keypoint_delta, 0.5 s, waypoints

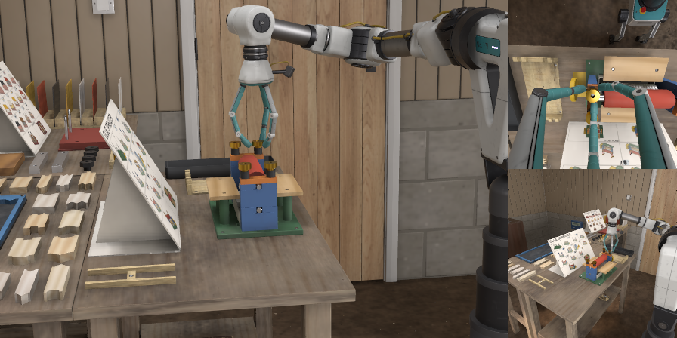R 1 430 2021, 1 100 0, -38 0 -93, 32, tips 0 -22 198, 20 8 199, -19 15 199. Base. Camera 588, -1 24 97, 100 2 0

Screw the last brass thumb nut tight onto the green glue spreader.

R500480500504500510496500491t500495501i504507501m495499501 B500500500
